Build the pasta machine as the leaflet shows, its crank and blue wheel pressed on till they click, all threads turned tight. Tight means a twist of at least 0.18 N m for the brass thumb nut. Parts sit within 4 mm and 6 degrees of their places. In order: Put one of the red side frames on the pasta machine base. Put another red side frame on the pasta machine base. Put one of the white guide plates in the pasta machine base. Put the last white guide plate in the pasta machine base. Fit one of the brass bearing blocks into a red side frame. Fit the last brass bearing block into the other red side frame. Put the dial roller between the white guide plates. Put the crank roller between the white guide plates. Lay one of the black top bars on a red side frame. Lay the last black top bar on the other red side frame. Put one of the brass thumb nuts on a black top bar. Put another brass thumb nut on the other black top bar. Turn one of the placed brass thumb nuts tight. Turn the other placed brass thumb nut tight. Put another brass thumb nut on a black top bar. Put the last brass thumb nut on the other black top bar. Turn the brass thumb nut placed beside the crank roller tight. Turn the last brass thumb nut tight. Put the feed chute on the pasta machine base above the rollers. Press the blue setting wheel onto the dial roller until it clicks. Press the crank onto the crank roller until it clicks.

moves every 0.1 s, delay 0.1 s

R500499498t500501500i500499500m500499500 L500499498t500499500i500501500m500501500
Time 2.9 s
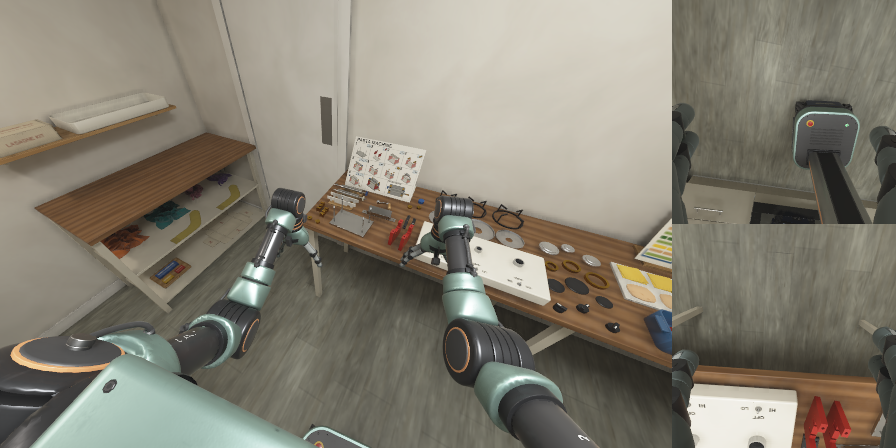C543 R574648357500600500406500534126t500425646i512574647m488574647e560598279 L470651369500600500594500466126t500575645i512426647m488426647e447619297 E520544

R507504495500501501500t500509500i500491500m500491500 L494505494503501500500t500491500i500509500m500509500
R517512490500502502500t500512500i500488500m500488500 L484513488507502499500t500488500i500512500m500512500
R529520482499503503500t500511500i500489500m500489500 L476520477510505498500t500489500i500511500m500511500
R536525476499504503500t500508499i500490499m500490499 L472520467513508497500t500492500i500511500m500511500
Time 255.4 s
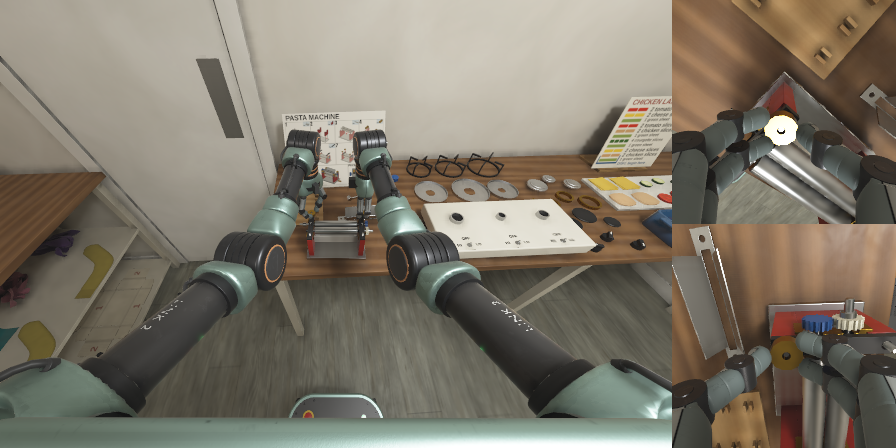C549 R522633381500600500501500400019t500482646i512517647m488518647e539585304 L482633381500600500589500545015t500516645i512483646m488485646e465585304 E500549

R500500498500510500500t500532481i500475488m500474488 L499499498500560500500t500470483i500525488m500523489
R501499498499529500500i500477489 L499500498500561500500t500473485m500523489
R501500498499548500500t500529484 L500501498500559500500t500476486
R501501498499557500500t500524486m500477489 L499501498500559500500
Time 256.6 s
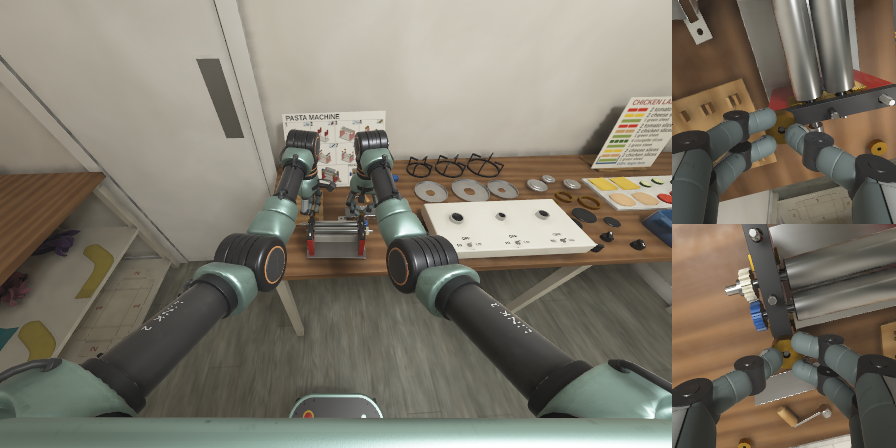C549 R523632381500600500409500540006t500491642i512514645m488514646e539586303 L481632381500600500449500414006t500510642i512486645m488487646e465585304 E500549

R500501498500560501500 L500501499500559500500
R499501498500560501500 L500501499500560500500
R499501498500560501500 L500501499500561500500
R499501498500560501500 L500501499500560500500
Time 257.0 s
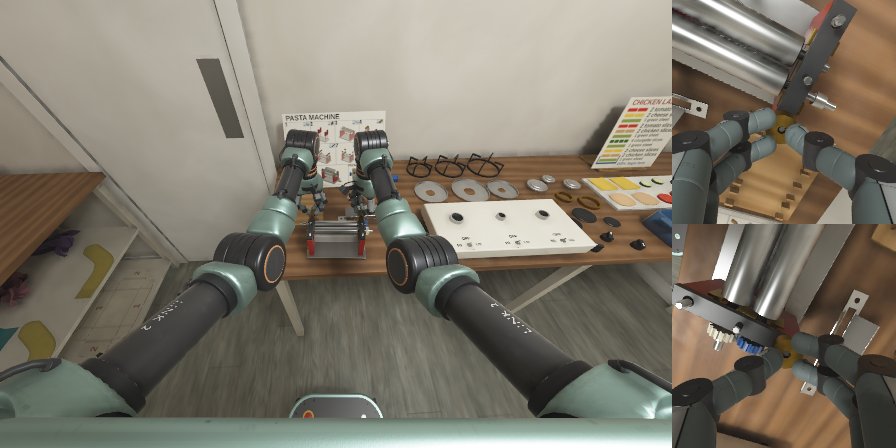C549 R523632381500600501471499596006t500491642i512514646m488514646e539587303 L481632381500600500402500482006t500509642i512486645m488487646e465585304 E500549

R499501499500560500500 L500501499500556500500
R499501499500561500500 L500501499500537500500
R500501499500560500500
R500501499500560501500 L500501498500503500500
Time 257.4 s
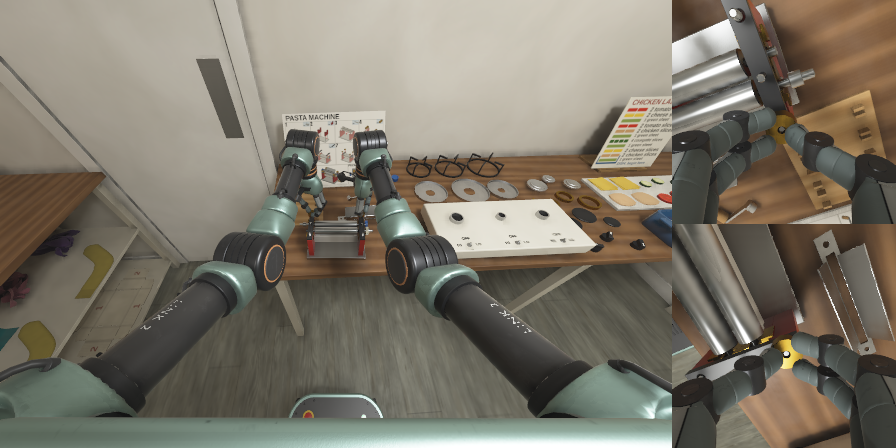C549 R522632381500600501553500585006t500491642i512514646m488514646e539586303 L481632382500600500410500544006t500509642i512486645m488487646e464585304 E500549

R500501499500561500500
R500501499500561500500
R500501499500557500500
R500501499500537500500
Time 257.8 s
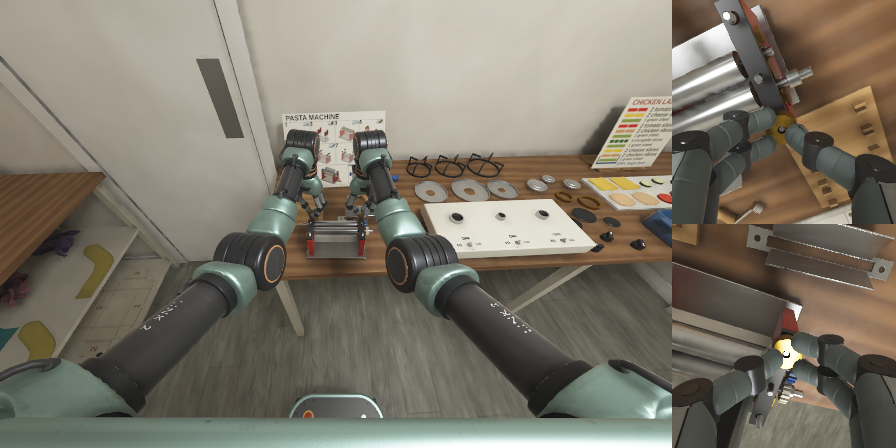C549 R522632381499600501600500507006t500491642i512513646m488514646e539586303 L481632381500600500410499544006t500509642i512486645m488487646e465585304 E500549

hold
R500501498500504500500
hold
hold
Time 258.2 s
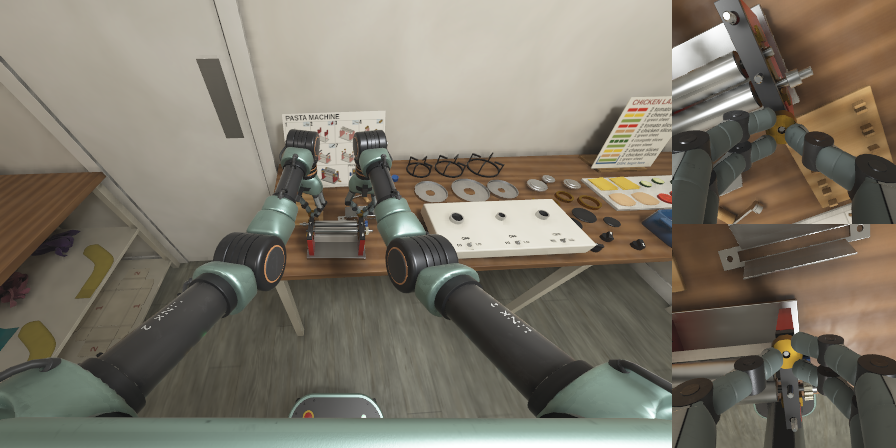C549 R522632381499600501600501494006t500491642i512513646m488514646e539586303 L481632381500600500410499544006t500510642i512486645m488487646e465585304 E500549

R500501499499515500500
R500501499499527500500
R500501499500522500500
R500501498500510500500
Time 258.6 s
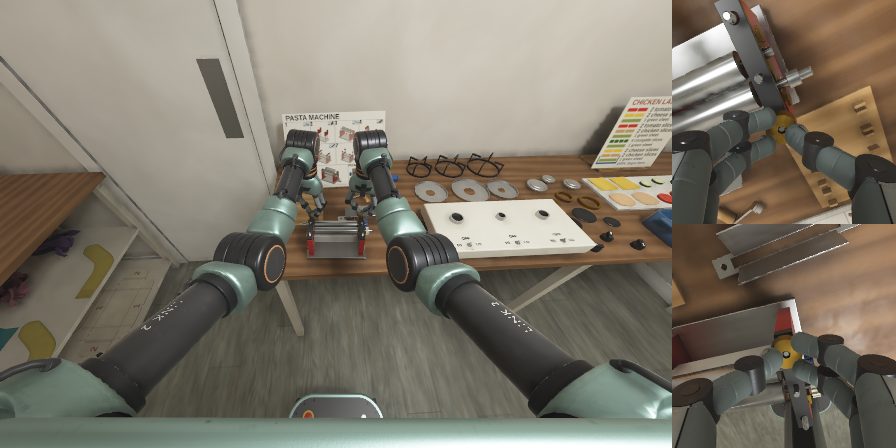C549 R522632381499600501596501472006t500491642i512513646m488514646e539586304 L481632382499600500410499544006t500510642i512486645m488487646e464585304 E500549

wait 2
Rt500523486m500477489
Rt500515492i500486493m500484493 Lt500484492i500516493m500515493
Rt500499500i500499499m500498498 Lt500501500i500502499m500501499
Rt500487503i500509501m500508501 Lt500513503i500492501m500491501
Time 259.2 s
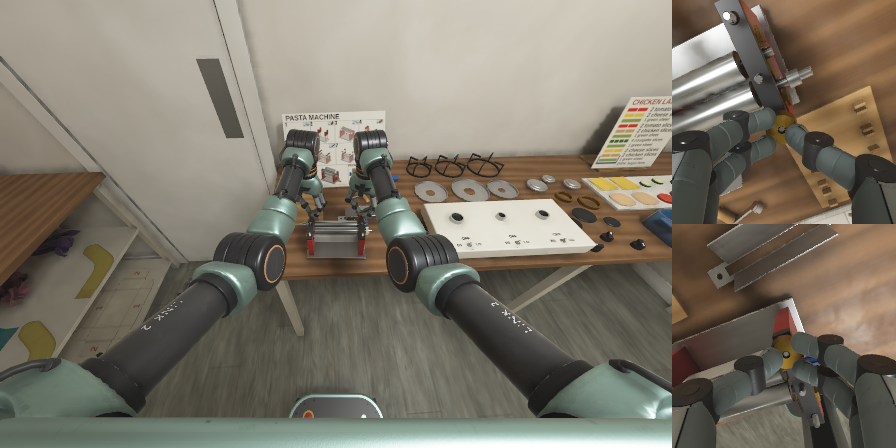C549 R522632381499600501595501468006t500490642i512513645m488514646e539586303 L481632381499600500410499544006t500510642i512486645m488487646e464585304 E500549

Rt500484503i500510501m500510501 Lt500516503i500490501m500489501
Rt500483504i500512502m500511502 L499501499t500517504i500489502m500488502
Rt500485504i500506501m500505501 Lt500515504i500495501m500495501
Rt500496501i500501500 Lt500504501i500499500m500499500
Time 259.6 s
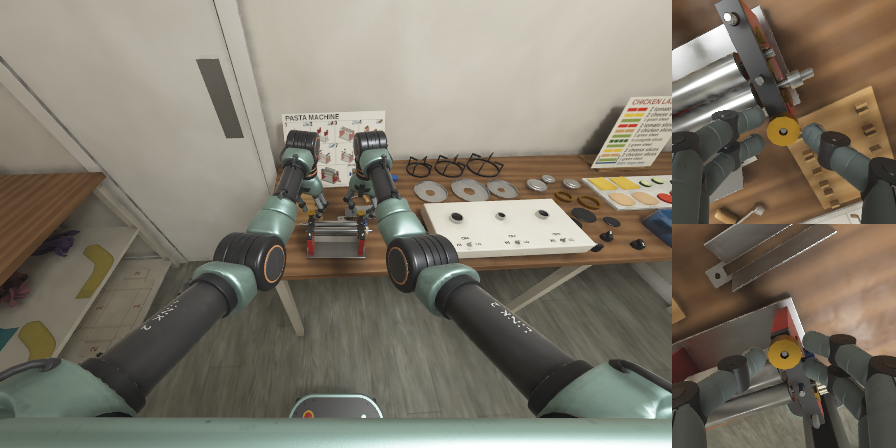C549 R522633381499600500595501468033t500474646i512524647m488524647e539586303 L481633381500600500411500545033t500527646i512476647m488476647e464585303 E500549

Rt500502500 Lt500498500
Lt500496499
hold
hold
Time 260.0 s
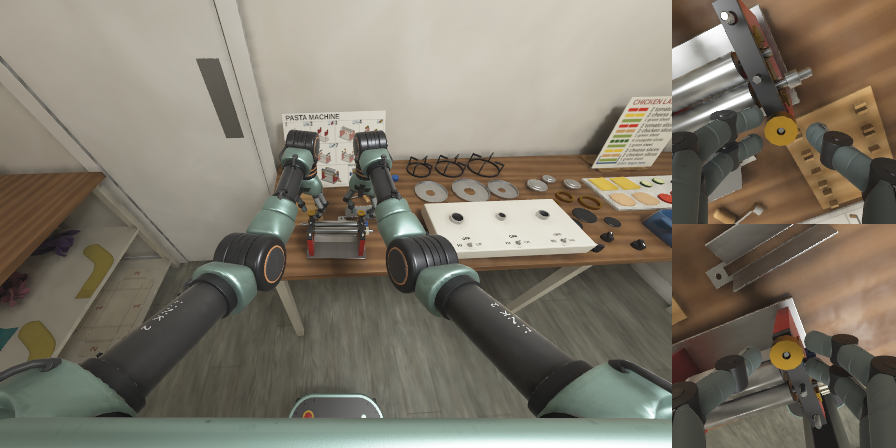C549 R522633381499600500595501467031t500475646i512523646m488524647e539586303 L481633381500600500410500545031t500525646i512477646m488477647e464585304 E500549

hold
R500488499500499500500t500499499i500502500m500501499 L500487499t500502500i500498500m500498500
R501477499500497500500 L497477499499497500500
R501478499501487500500 L488479500499487500500
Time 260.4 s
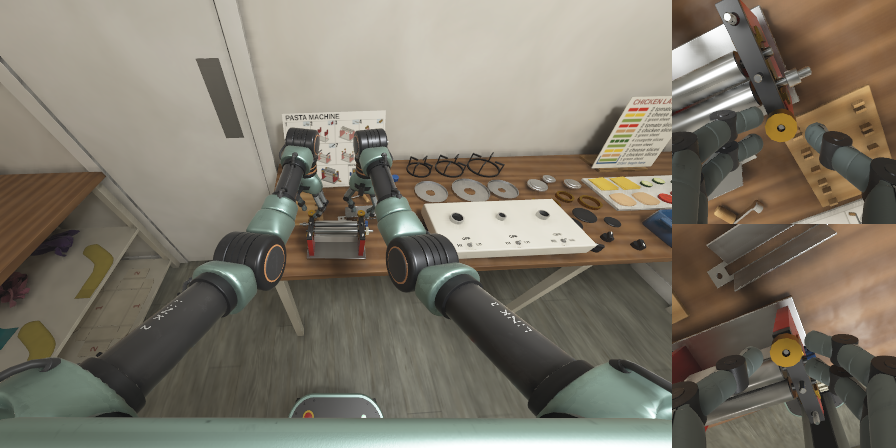C549 R522628381499600500595501469032t500475645i512524646m488524646e539585303 L481628381500600500410500543033t500526646i512476647m488475647e465583304 E500549

R502488498501476499500t500499500m500501500 L476492501499477499500
R502494498502470499500 L469501502499470498500
R502495499502468499500 L465506502500467497500
R502497499501467499500 L464508500500467496500
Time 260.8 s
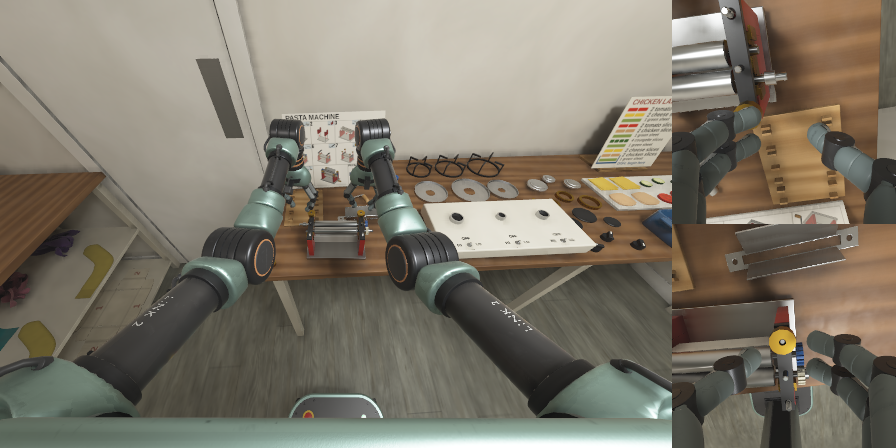C549 R523625381500600502600500508034t500474645i512525646m488525646e539585303 L470627383503600499400503505035t500527646i512475647m488475647e457585305 E500549

R502496499501467499500 L464509498500467496500
R503496498502468499500 L465509497500468496500
R503497498502467499500 L465509496500467496500
R503497498502467499500 L465508494501467496500
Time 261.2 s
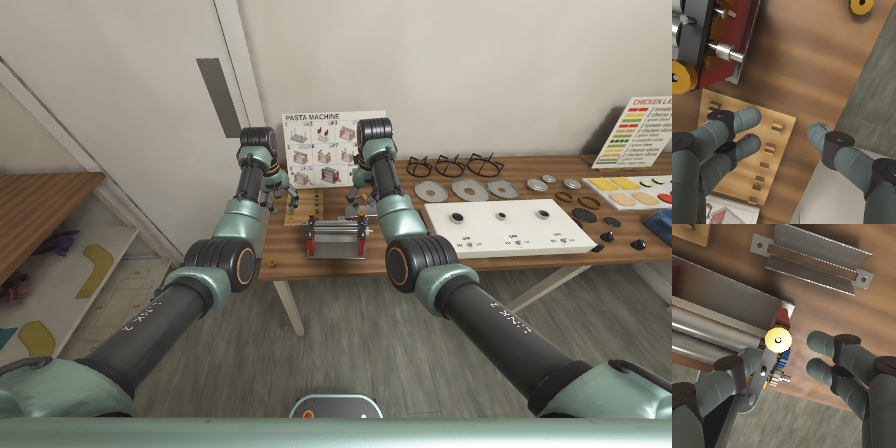C549 R524624381500600504585498553034t500474645i512525646m488525646e539586303 L455632382509600502409509459035t500527646i512475647m488475647e447591303 E500549

R503497499502467498500 L464507493500467497500
R503498499502467498500 L463507491500467497500
R503498498501468498500 L464505491500468497500
R504497498501467498500 L463506488500467496500
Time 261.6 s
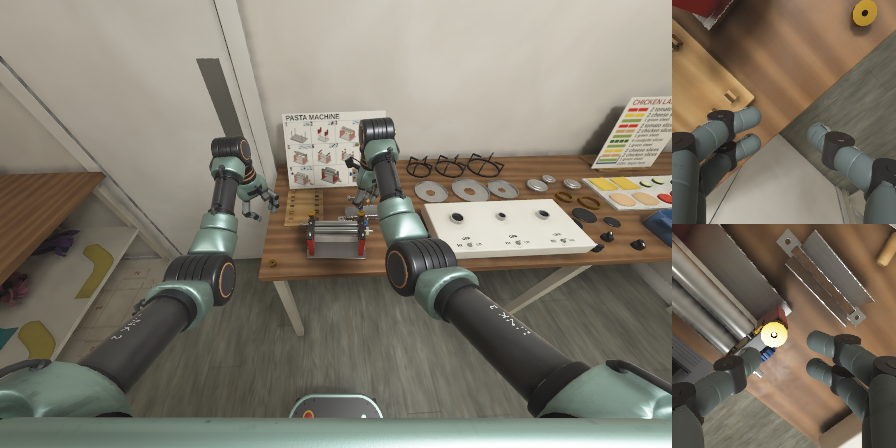C549 R525623381499600506552495585034t500474645i512525646m488525646e539588302 L440635380511599507438512422035t500527646i512475647m488475647e436598299 E500549

R504497498502466498500 L464504487500466496500
R503497498502467498500 L465503485500467496500
R503498498502467497500 L466501484500467497500
R503498498502467497500 L466500481500466497500
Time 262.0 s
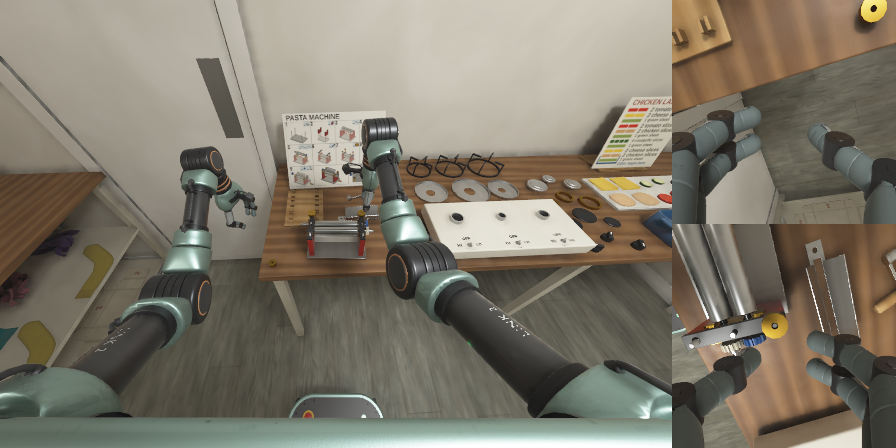C549 R526623381499600509506491599034t500474645i512525646m488525646e540589301 L425637374512598513482515403035t500527646i512475647m488475647e424604291 E500549

R503498498502467497500 L468499480500467496500
R504497498502467497500 L470497478500467496500
R504498498501467496500 L472495476500467496500
R504498498501467496500 L475494474500466496500
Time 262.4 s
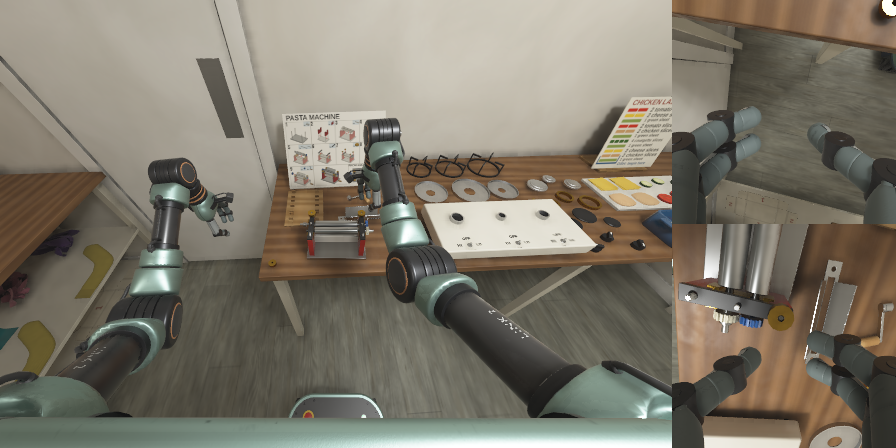C549 R528622381500599511454490588034t500474645i512525646m488525646e540591300 L410636365510598519535515408035t500527646i512475647m488475647e412608281 E500549

R504498498502467496500 L478493472500467495500
R504498498502467496500 L481492469499467495500
R504498498502468496500 L485490468499467495500
R504498498502467496500 L490489465498467495500
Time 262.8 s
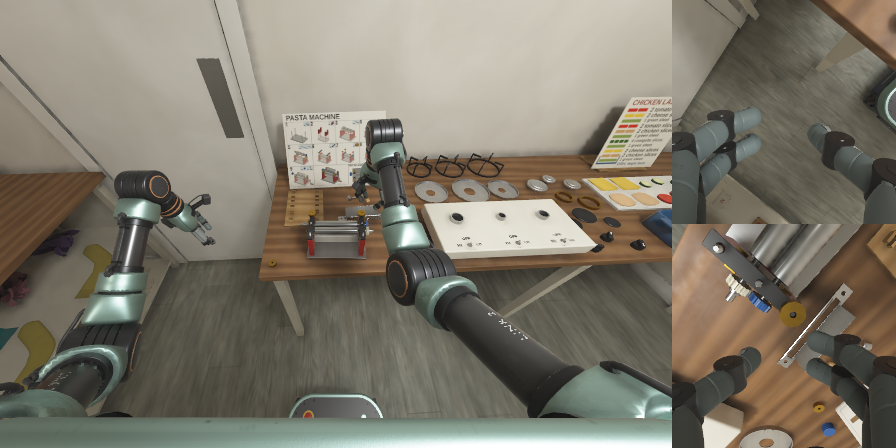C549 R529622381499599513418492557034t500474645i512525646m488525646e540592300 L402632352506597522575510435035t500527646i512475647m488475647e398608268 E500549

R504498498502467495500 L496489461497467495500
R504498498501468495500 L503490457496467495500
R504498498501468495500 L508491454495468495500
R505497498502467495500 L514492448493468495500
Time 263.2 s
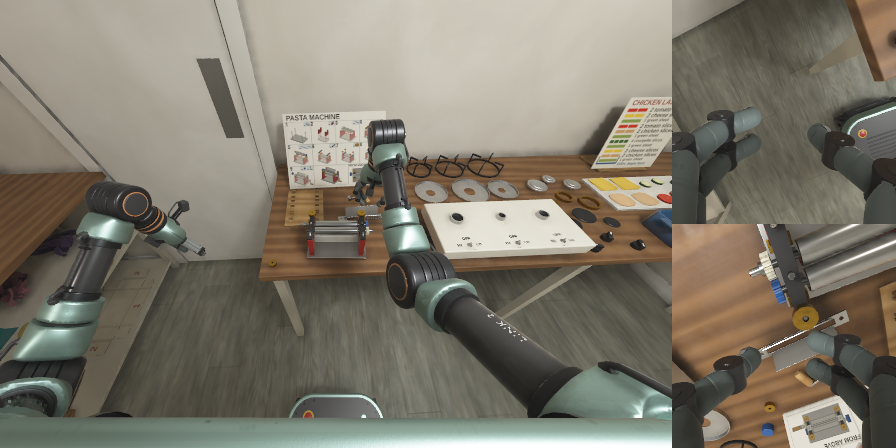C549 R530621381500599515401498513034t500474645i512525646m488525646e540593299 L404629334503598519597502475035t500527646i512475647m488475647e385603254 E500549

R505498498502467495500 L519493443491468496500
R504498498502468495500 L523495442489471497500
R504498498502467494500 L524496441488473498500
R504498498501467494500 L523497443488476499500
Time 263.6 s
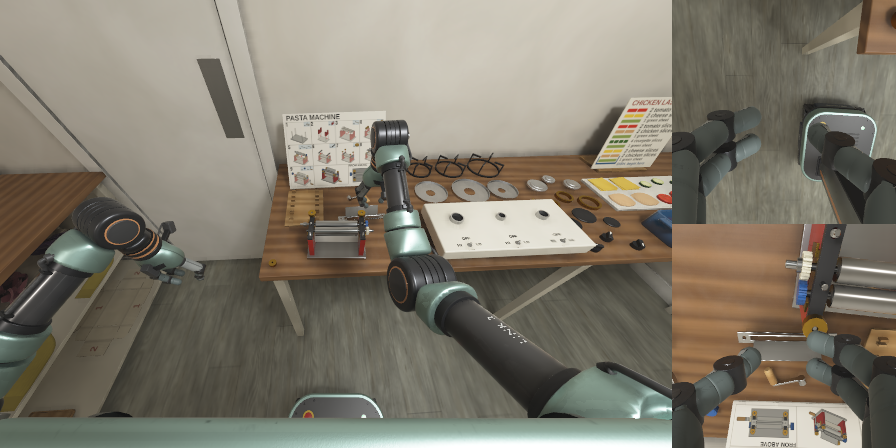C549 R531620381500598517404505472034t500474645i512525646m488525646e541595298 L412627313501600507599498512035t500527646i512475647m488475647e373590242 E500549

R504498498501468494500 L520497449489480500500
R504498498502468494500 L515498459490485501500
R504499497502469494500 L510498471493490501500
R504498497501470494500 L506498483496494500500
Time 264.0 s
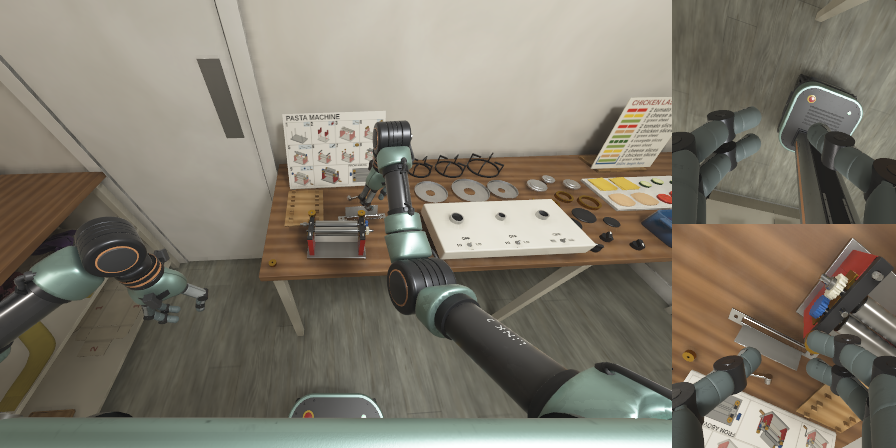C549 R533620380500598519427513433034t500474645i512525646m488525646e541597297 L419627296500600494594502534035t500527646i512475647m488475647e368581239 E500549

R504498498501472494500
R503499498501478495500
R502499498501484497500
hold
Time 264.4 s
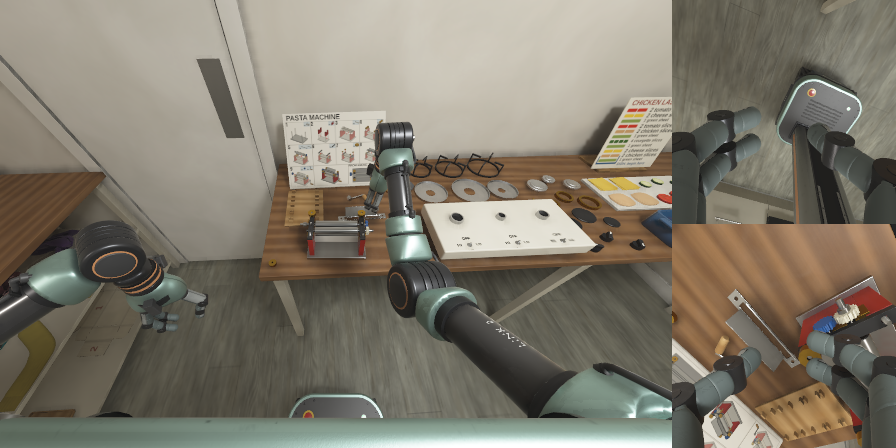C549 R533620380500598521454518413034t500474645i512525646m488525646e541597297 L419627294500600493593502536035t500527646i512475647m488475647e368578238 E500549

R502499499500497499500
hold
hold
hold
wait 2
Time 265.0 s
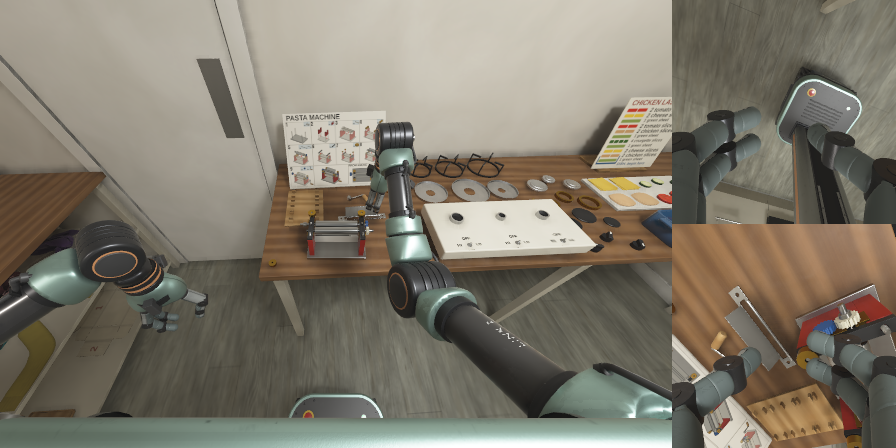C549 R534620380501598520457519412034t500474645i512525646m488525646e541597297 L419627294500600493593502536035t500527646i512475647m488475647e368578238 E500549

R502499499 L501499498
hold
L501499499
hold
hold
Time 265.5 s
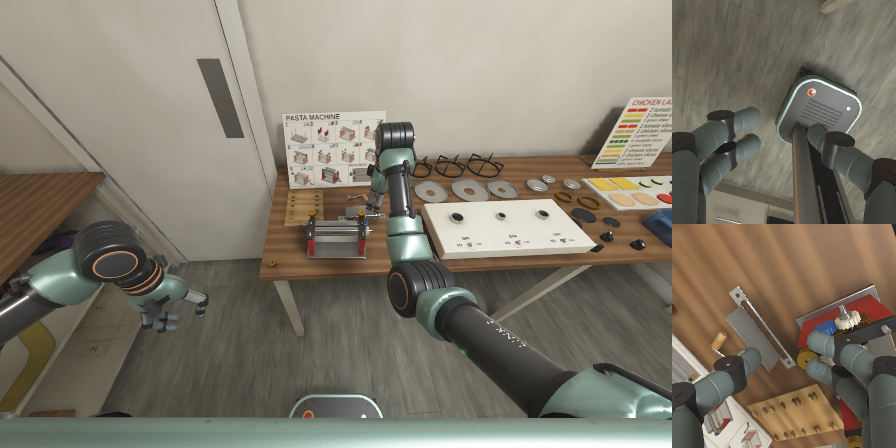C549 R534620380501598520456519412034t500474645i512525646m488525646e541597297 L419627294500600493593502536035t500527646i512475647m488475647e368580238 E500549

B502499500
B509494501
B520488503
B532481505
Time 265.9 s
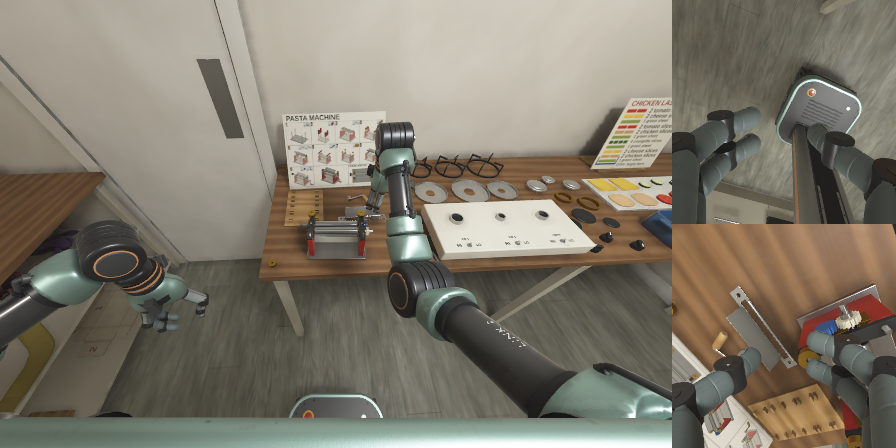C548 R534619381501598521457519412034t500474645i512525646m488525646e543597300 L419627295501600493593502536035t500527646i512475647m488475647e370581241 E500549

B541476506
B548471507
B553468507
B557466508
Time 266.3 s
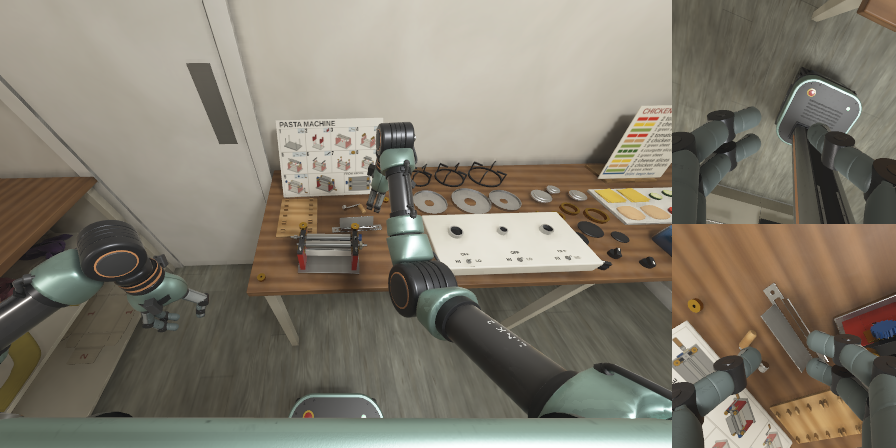C549 R534620380501598520456519412034t500474645i512525646m488525646e543597300 L419627294500600493593502536035t500527646i512475647m488475647e371581241 E500549

B557466508
B557466509
B552469508
B547472506
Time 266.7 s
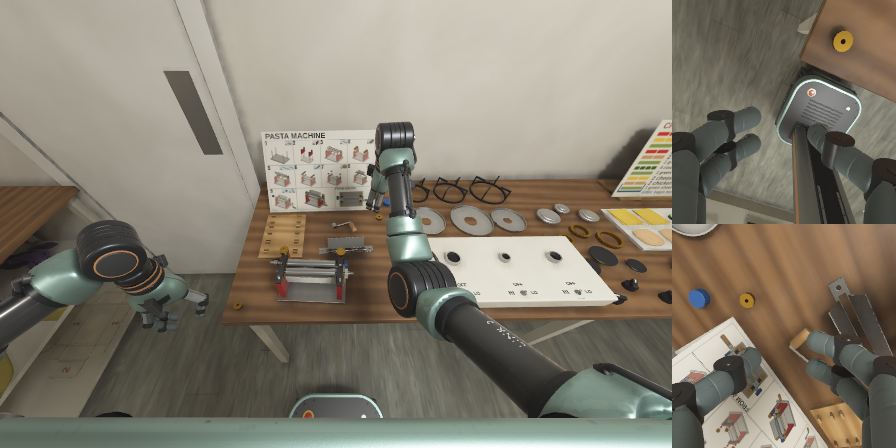C549 R534620380501598520456518412034t500474645i512525646m488525646e542597299 L419627294500600492593502536035t500527646i512475647m488475647e369580240 E500549

B541476505
B532481505
B522487504
B511493502
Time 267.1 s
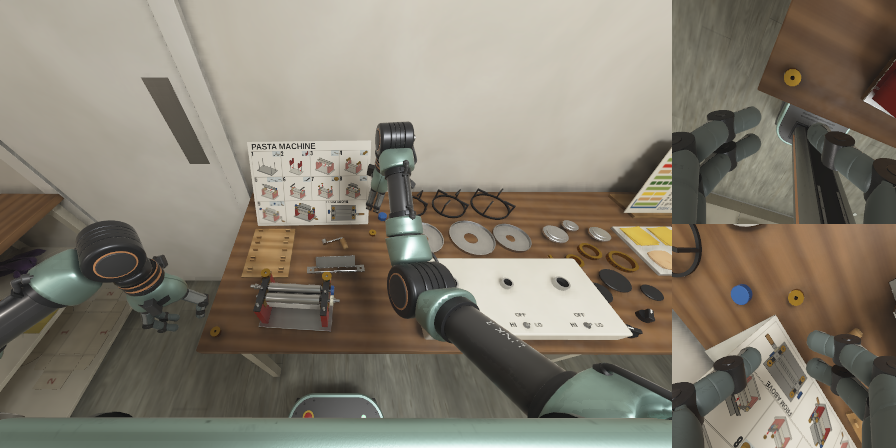C549 R533620379500598520456518412034t500474645i512525646m488525646e540597295 L419627294500600492593503536035t500527646i512475647m488475647e367580237 E500549

hold
hold
hold
hold
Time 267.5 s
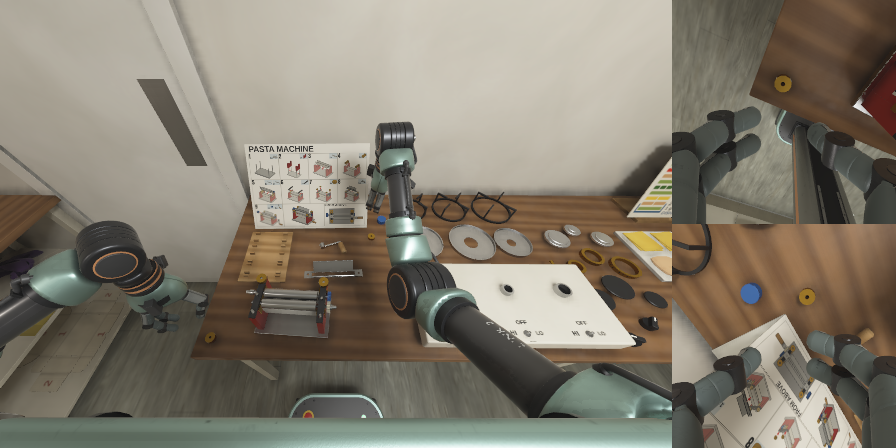C549 R534619380501598521456519412034t500474645i512525646m488525646e541598297 L419627294500600493593502536035t500527646i512475647m488475647e368580239 E500549

hold
hold
hold
hold
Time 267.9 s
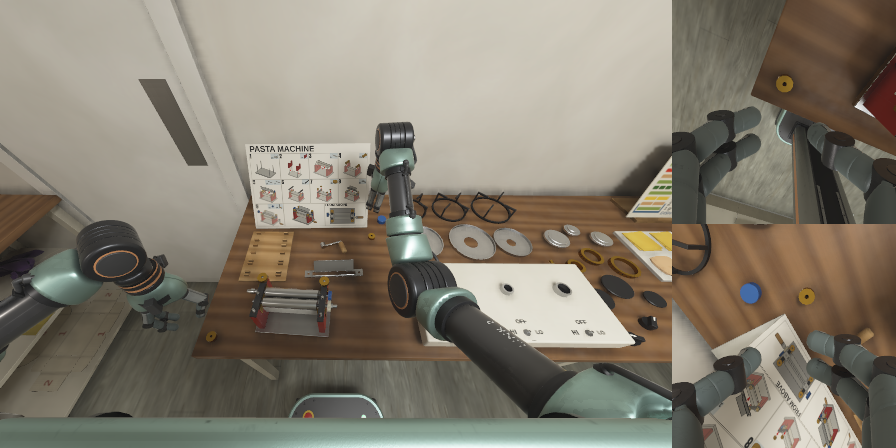C549 R534620380501598520456519412034t500474645i512525646m488525646e541597296 L419627294500600492593502536035t500527646i512475647m488475647e368580238 E500549

hold
hold
R501511501497500500500 L501513500502500500500
R501525502494499500500 L502528500504500500500
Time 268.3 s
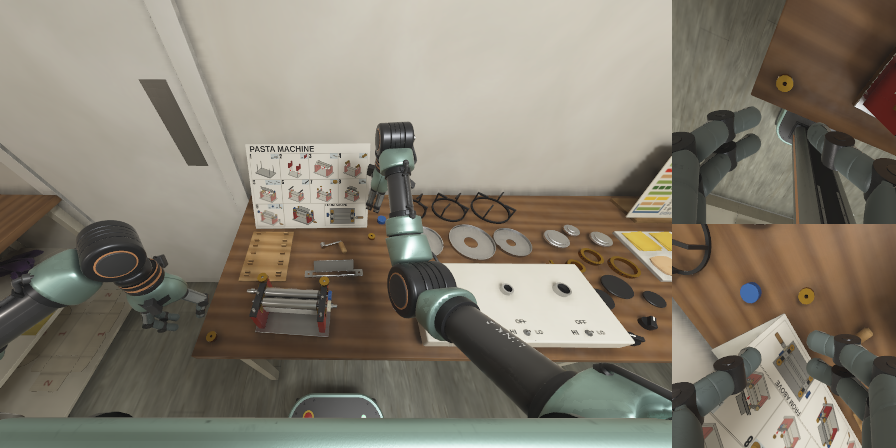C549 R534621380501598519456518412034t500474645i512525646m488525646e541597297 L419629295500600494593502536035t500527646i512475647m488475647e369582238 E500549

R501538501492499500500 L502539498504500500500
R502544499490500500500 L500542496505500500500
R503544497491500500500 L500537495
R503538495493500501500 L500526495502500501500
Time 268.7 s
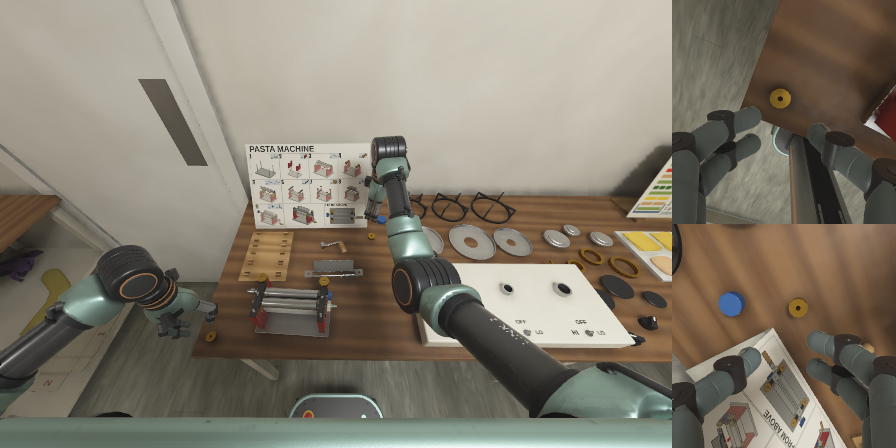C549 R534637380501600507457507410034t500474645i512525646m488525646e544595299 L419644294501600499593500536035t500527646i512475647m488475647e375593228 E500549

R502531494495500501500 L500513497
R503522496497500501500 L500504498
R502511498
R501503498500500500500
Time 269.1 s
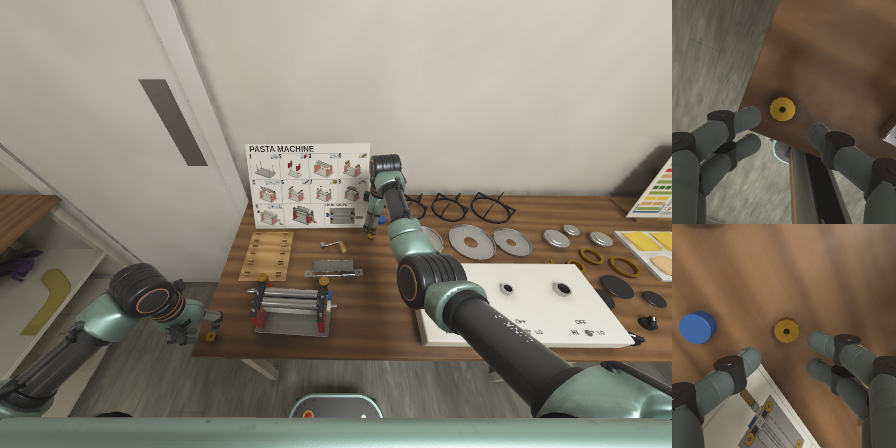C549 R535649379500600500457500410034t500474645i512525646m488525646e546595300 L419649293500600500593500536035t500527646i512475647m488475647e378598225 E500549

hold
hold
hold
hold
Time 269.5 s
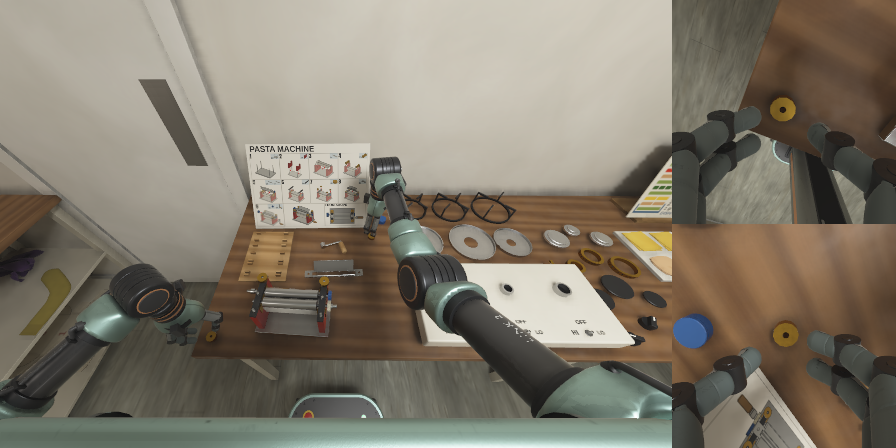C549 R535649379500600500457501410034t500474645i512525646m488525646e546596299 L419649293500600500593500536035t500527646i512475647m488475647e378597225 E500549

L501498500
hold
hold
hold
R501506499499497500500 L501507500
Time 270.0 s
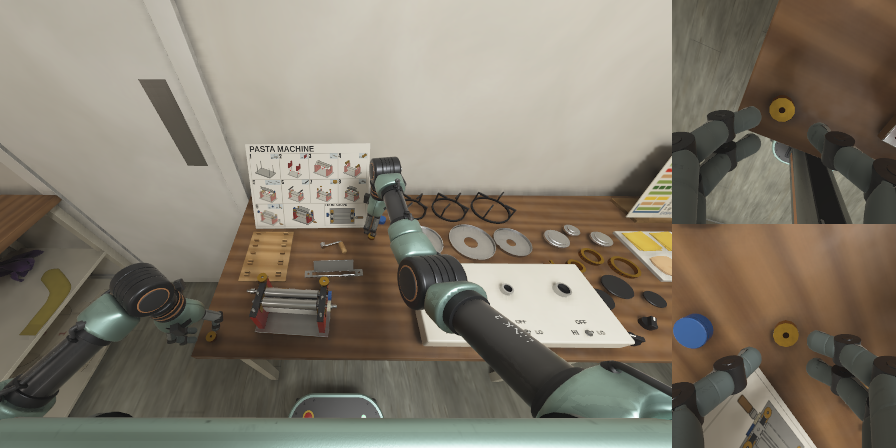C549 R535649379500600500457500410034t500474645i512525646m488525646e546596299 L419649294500600500593500536035t500527646i512475647m488475647e379598225 E500549

R501513499499493500500 L501515500
R501520499500494500500 L501522500
R501523499 L501523499501500501500
R501521499500499501500 L501519498
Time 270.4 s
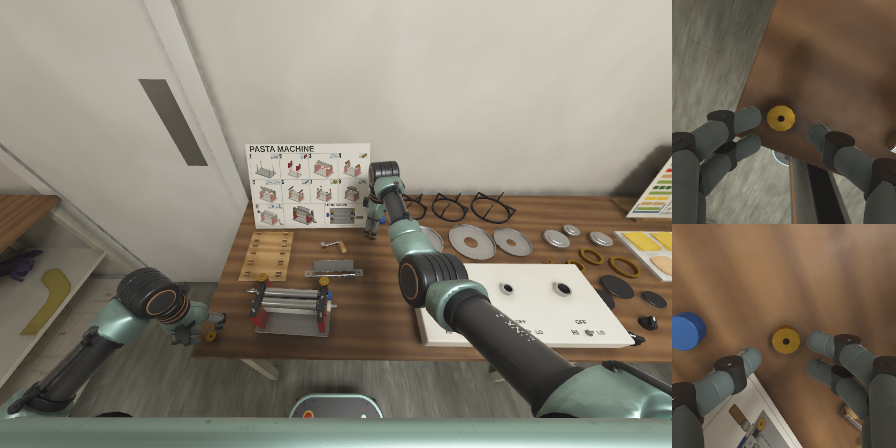C549 R534656379500600500463500407034t500474645i512525646m488525646e546595300 L419656294500600500593500536035t500527646i512475647m488475647e388607221 E500549

R501513499 L501512498
R501505499 L500505499
L501501499
R501500499 L500499499500500500500
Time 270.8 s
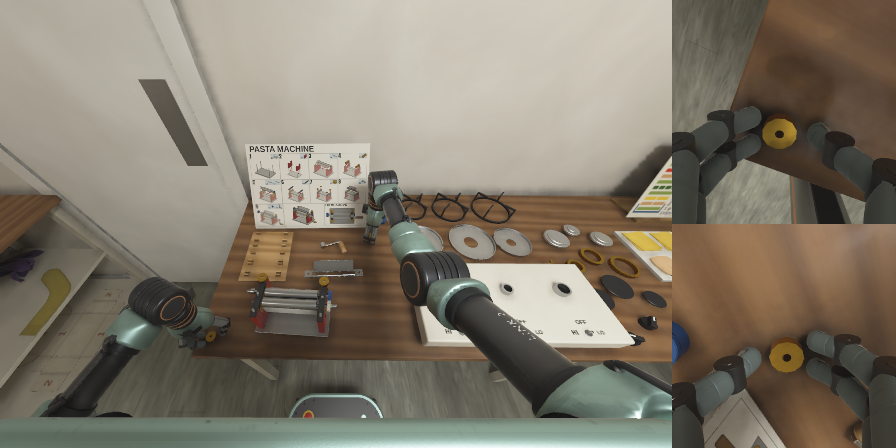C549 R534661379500600499464499407034t500474645i512525646m488525646e547594301 L419661294500600500593500536035t500527646i512475647m488475647e391610220 E500549

hold
hold
Rt500504500i500496500m500496500 L501499499t500496500i500504500m500505500
Ri500495500 Lt500495500i500505500
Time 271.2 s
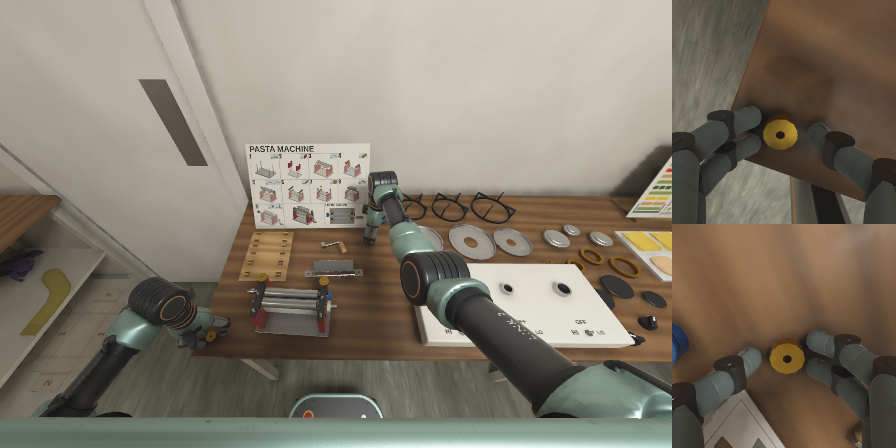C549 R535661379500600499464499407034t500474645i512525646m488525646e547594301 L419661294500600500593500536035t500527646i512475647m488475647e391609220 E500549

Rt500504500m500496500 Lt500495500m500505500
Rt500504500i500495500m500496500 Lt500495500i500505500m500505500
Rt500504500i500495500m500496500 Lt500495500i500505500m500505500
Rt500504500i500495500m500496500 Lt500495500i500505500m500505500
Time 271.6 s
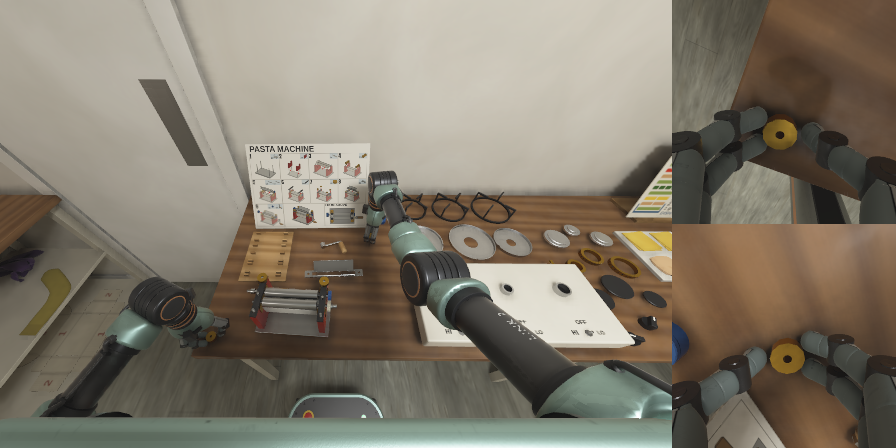C549 R535661379500600499464499407023t500479645i512519646m488520646e547594301 L419661294500600500593500536022t500520646i512481647m488481647e391610220 E500549

Rt500504500i500495500m500496500 Lt500495500i500505500m500506500
Rt500502500i500495500m500496500 Lt500499500i500501500m500501500
Rt500501500i500499500m500499500 Lt500490496i500507497m500508497
Rt500510496i500493497m500493497 Lt500481491i500514494m500515493
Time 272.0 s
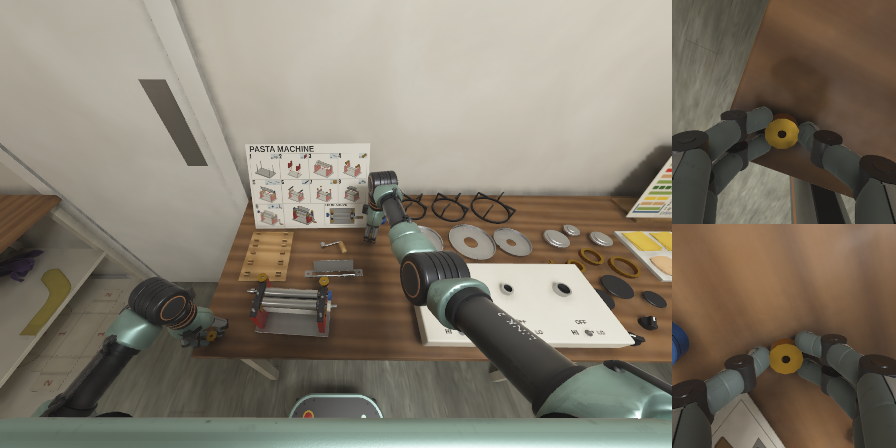C549 R535661379500600499464499407018t500481646i512516647m488517647e547594301 L419661294500600500593500536018t500518646i512483647m488483648e391610220 E500549

Rt500519491i500486494m500487494 Lt500474487i500519492m500520491
Rt500525487i500481491m500482492
Ri500482492 Li500519492m500519492
Rt500523489i500482492m500482493
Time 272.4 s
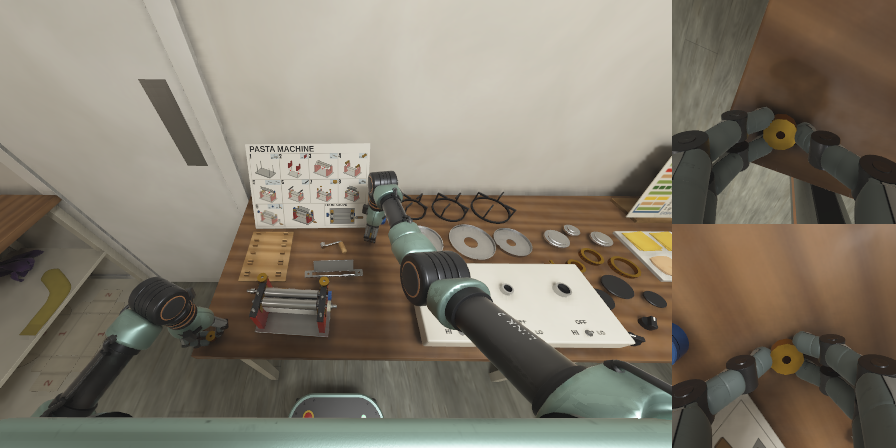C549 R535661379500600499464499407014t500484644i512515646m488515646e547594301 L419661294500600500593500536014t500515645i512485646m488485646e391610220 E500549

hold
Rt500522490
hold
R501497498 L501497499
